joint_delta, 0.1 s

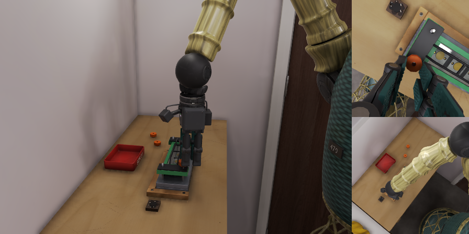R joints 153 7 25 128 -32 -34 45, 551 -69 990, 1 0 -100, 5 -100 0, 23. Torso joints 609. Camera 631 663 1364, -5 -94 -34, -100 5 1

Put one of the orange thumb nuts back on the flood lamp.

R497497499501499505501494
